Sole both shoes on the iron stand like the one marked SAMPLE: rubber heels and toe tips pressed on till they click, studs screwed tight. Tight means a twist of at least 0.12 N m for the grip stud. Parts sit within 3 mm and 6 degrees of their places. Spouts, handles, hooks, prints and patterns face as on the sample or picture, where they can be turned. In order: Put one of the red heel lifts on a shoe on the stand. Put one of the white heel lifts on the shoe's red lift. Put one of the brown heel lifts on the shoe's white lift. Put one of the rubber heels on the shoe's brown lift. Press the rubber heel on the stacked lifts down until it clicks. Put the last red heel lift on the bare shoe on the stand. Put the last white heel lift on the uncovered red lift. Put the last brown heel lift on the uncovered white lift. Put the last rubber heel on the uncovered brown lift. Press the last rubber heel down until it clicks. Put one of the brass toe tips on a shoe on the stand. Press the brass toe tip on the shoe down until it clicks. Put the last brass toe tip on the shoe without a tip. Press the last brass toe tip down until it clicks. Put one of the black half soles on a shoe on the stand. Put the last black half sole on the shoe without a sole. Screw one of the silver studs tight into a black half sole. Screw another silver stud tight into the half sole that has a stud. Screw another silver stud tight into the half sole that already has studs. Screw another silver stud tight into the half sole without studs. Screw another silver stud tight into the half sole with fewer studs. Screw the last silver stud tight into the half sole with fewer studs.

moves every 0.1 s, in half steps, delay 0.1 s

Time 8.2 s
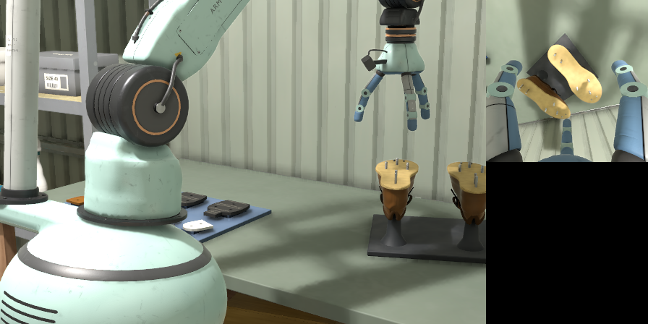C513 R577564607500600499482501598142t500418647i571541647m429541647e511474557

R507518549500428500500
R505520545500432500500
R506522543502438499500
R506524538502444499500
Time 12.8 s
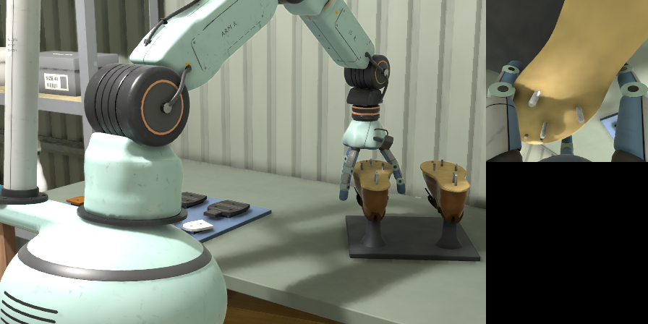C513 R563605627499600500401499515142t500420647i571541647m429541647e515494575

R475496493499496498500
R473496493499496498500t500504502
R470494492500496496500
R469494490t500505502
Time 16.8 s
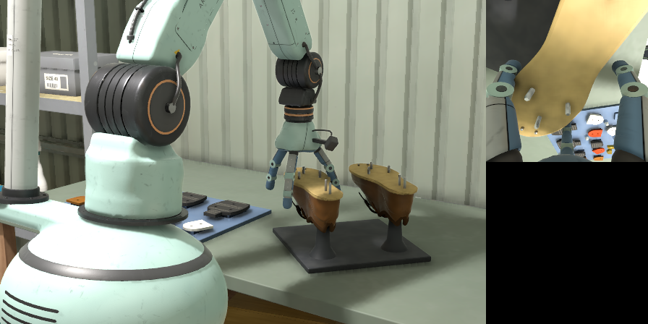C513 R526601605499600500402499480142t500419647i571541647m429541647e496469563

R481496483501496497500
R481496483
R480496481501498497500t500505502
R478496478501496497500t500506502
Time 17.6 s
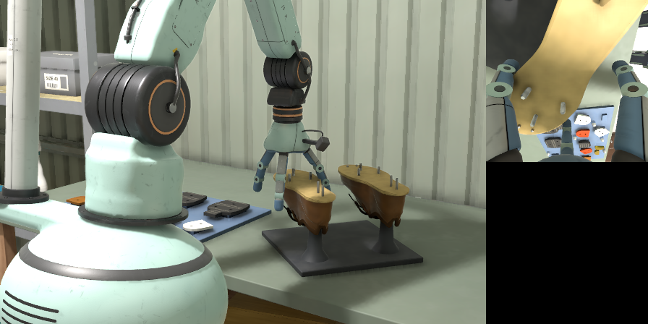C513 R520600599499600500404499473142t500415645i571541647m429541647e493465560

R478496478501498497500t500511504
R482498480501496497500
R484498484
R485498486501500497500t500507503
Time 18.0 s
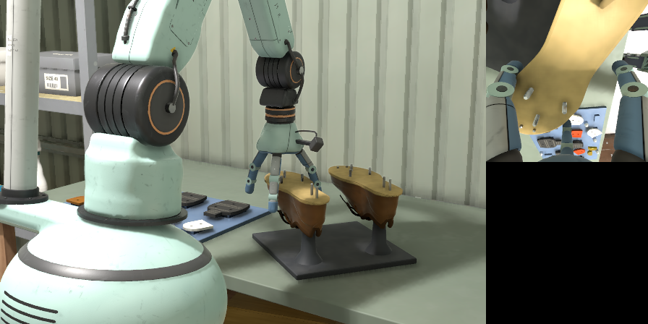C513 R517600596499600500405499470142t500419647i571541647m429541647e491464558

hold
hold
hold
hold
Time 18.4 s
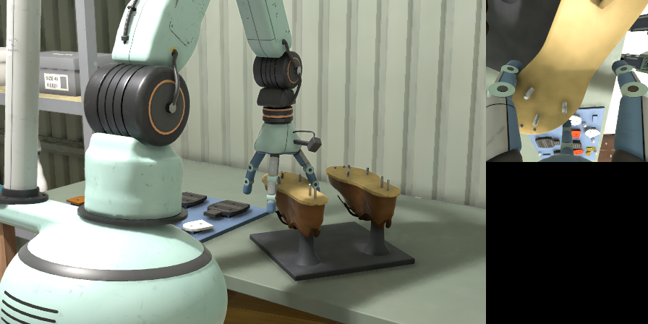C513 R516600595500600500405500469142t500419647i571541647m429541647e490463557

R501494497
R507490500t500507502
R509484504
R507476505t500501500
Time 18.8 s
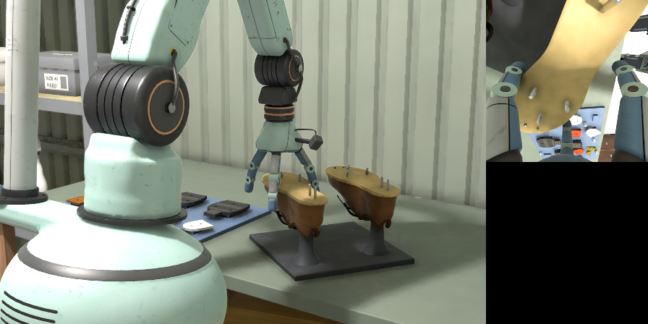C513 R517599595500600500405500470142t500425649i571541647m429541647e490463557

R505462504500500500500t500495498
R503448501t500493498
R500434500t500494498
R500426500
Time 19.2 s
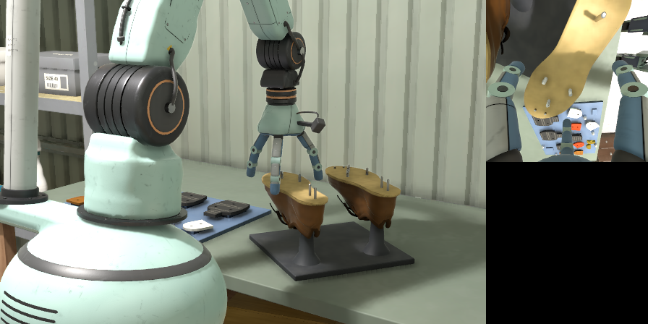C513 R518589595500600500405500470142t500420647i571541647m429541647e487459552

R500440500
R500460500
R500476500
R500488500
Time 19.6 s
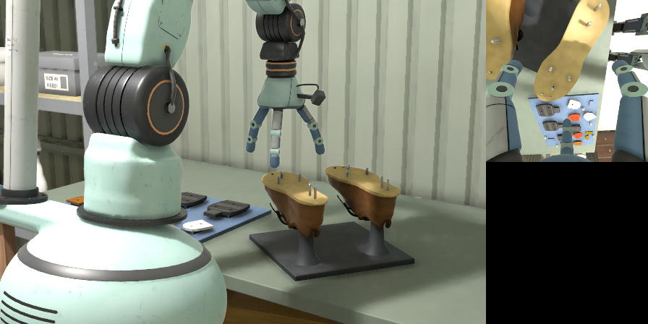C513 R518577596500600500405500470142t500418647i571541647m429541647e482455545

hold
hold
hold
R500498500
Re496508493
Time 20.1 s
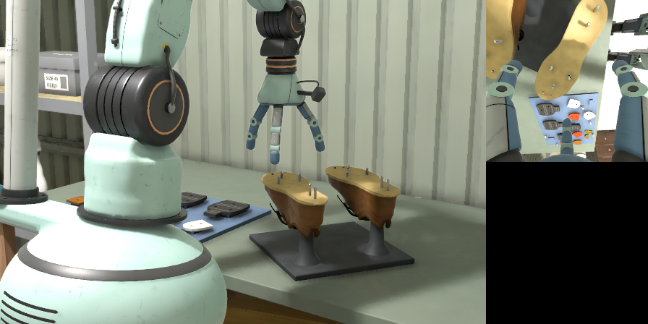C513 R518576596500600500405500470142t500418647i571541647m429541647e481454544

Re490516487
Re486526480
Re484530477
Re484532477
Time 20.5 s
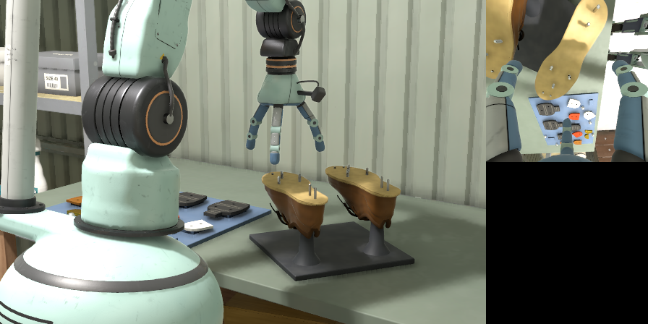C513 R517577595500600500405500470142t500418647i571541647m429541647e480458542

Re485532478
Re487530482
Re489526485
R500502500e492520491
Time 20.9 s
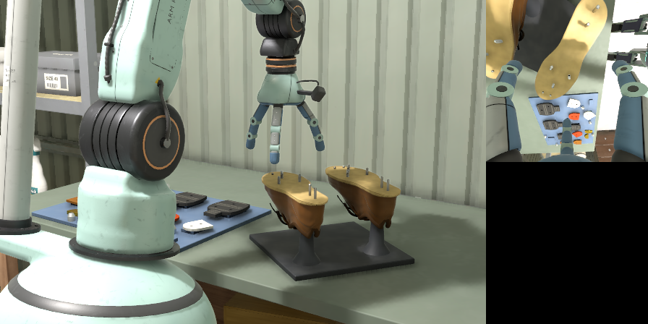C513 R517576595500600500405500470142t500418647i571541647m429541647e476465537

Re496514493
hold
hold
hold
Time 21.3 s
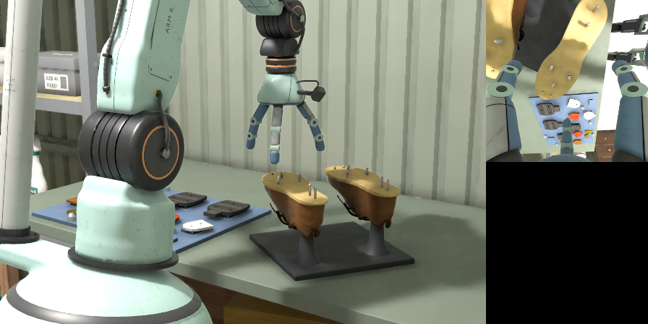C513 R518576596500600500405500469142t500418647i571541647m429541647e475468535

hold
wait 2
B500503500
B500507500
R498500501 B500512500
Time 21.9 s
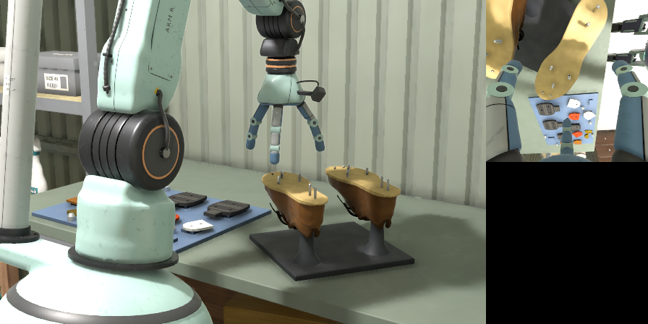C513 R517576596500600500405500469142t500418647i571541647m429541647e475468536

B501517500
B501522500
B501526500
B501529500
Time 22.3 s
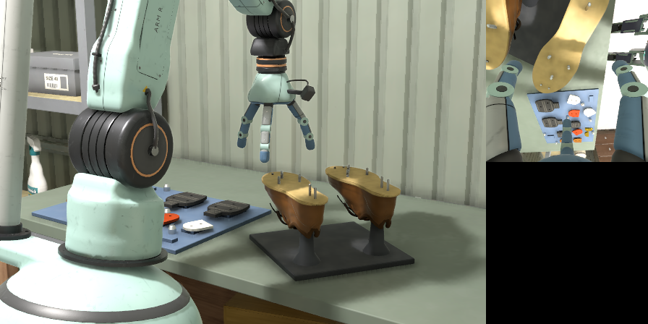C513 R512576600500600500405500469142t500418647i571541647m429541647e469468540

B501532500
B501534500
B502535499
B502536499
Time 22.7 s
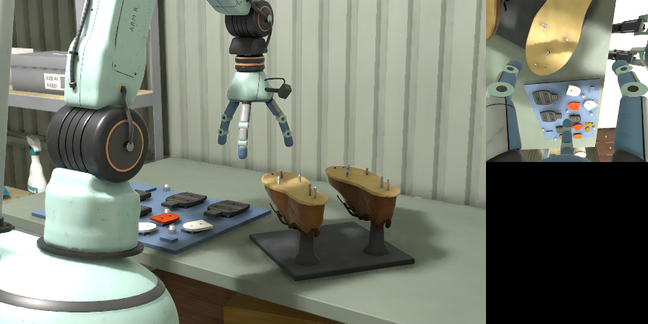C513 R501576609500600500405500469142t500418647i571541647m429541647e459468549

B501536500
B501535500
B501533500
B501531500
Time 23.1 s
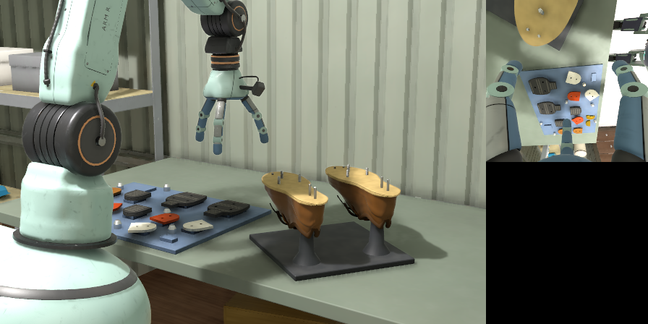C513 R489576619500600500405500470142t500418647i571541647m429541647e446468559

B501527500
B501524500
B501519500
B501515500
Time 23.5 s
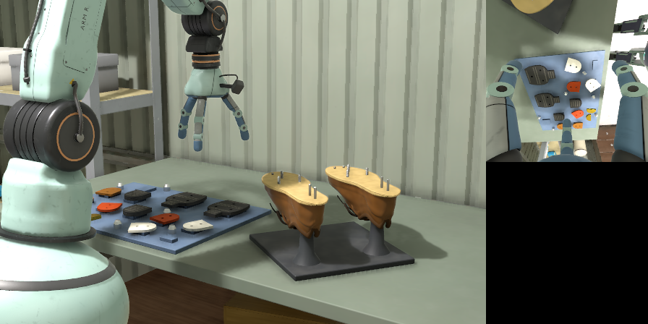C513 R479576627500600500405500470142t500418647i571541647m429541647e437468567

B500510500
hold
hold
hold
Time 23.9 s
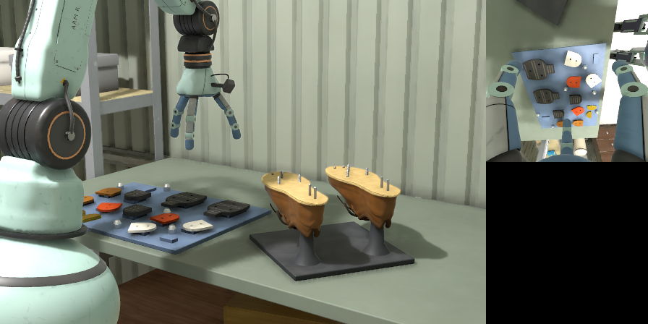C513 R475576630500600500405500470142t500418647i571541647m429541647e433468570

hold
hold
hold
hold
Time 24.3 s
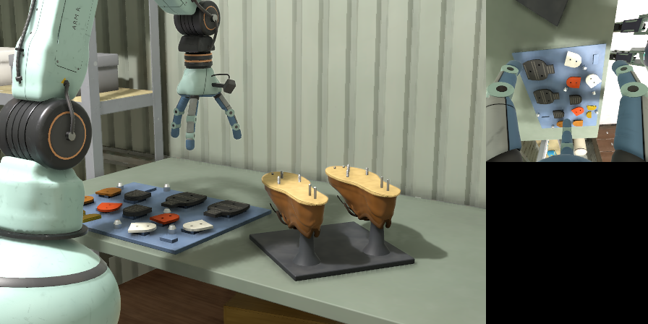C513 R475576629500600500405500470142t500418647i571541647m429541647e433468569

R493494504t500502500i498499500m502499500
R483488510t500512500i490494500m510494500
R467494519500502500500i490494500m510494500
R451506528500506500500t500510500i490494500m509495500
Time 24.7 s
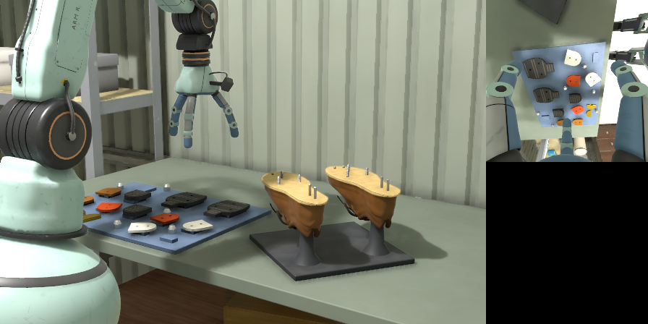C513 R474575630500600500405500470140t500422647i568539647m432539647e432468569

R434520538500514500500t500507499i491495499m509495499
R424528544501524502500t500506500i490494500m509495500
R420534546501532502500t500505500i490494500m510495500
R422536545503536501500t500506500i489494500m510494500
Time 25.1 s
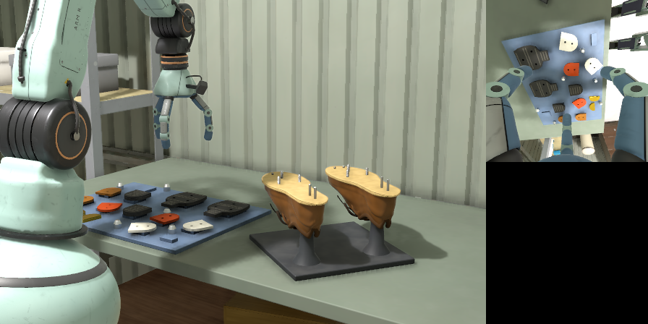C513 R460579638500600500402500480112t500434647i555532646m445532647e431468572

R427534542503538501500t500507500i490494500m510494500
R430530538501538502500t500508500i490494500m510494500
R432530539501538502500t500508500i490494500m510494500
R434532538501538502500t500508500i496498500m509495500
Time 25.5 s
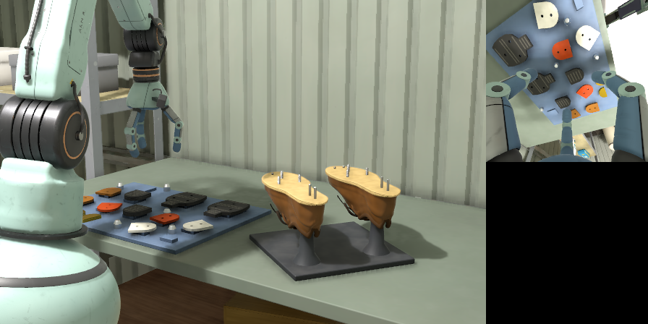C513 R444586647500600500400500508089t500442647i543525647m456525647e430471580

R436534537501538502500t500509500i496498500m504497500
R437534534501536502500t500508500i497498500m503498500
R443536533501530502500t500503500i499499500
R451536528501526502500t500509499i486492497m514492497
